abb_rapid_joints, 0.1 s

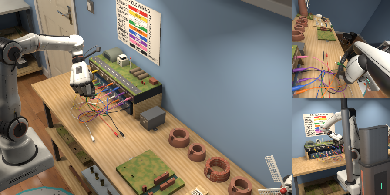R joints -21 6 107 -69 115 118, 490 37 159, 19 -20 -96, -58 -81 5, 0, tips 24 52 154, 26 78 156, 10 64 89, -14 61 80, -31 59 72. Torso joints 408. Base. Camera -134 -1266 1181, 48 65 -59, 80 -60 0
MoveAbsJ [-20.7,6.4,107.1,-69.2,114.8,118.4], vmax, fine, tool0;
g_MoveTo 0.0;
Set_thumb [24.3,52.0,154.1];
Set_index [26.1,77.6,156.3];
Set_middle [9.6,63.9,89.1];
Set_ring [-14.1,61.3,79.6];
Set_little [-31.1,59.4,72.2];
Set_torso [408.1];
Set_base [0.0,0.0,0.0];

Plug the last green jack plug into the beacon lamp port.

MoveAbsJ [-27.5,5.8,107.9,-69.8,113.4,119.5], vmax, fine, tool0;
Set_thumb [25.5,60.1,150.8];
Set_index [27.9,69.0,151.6];
Set_middle [9.6,63.3,89.4];
Set_ring [-14.2,61.7,79.3];
Set_little [-30.1,58.4,72.8];
Set_base [0.1,0.0,0.0];
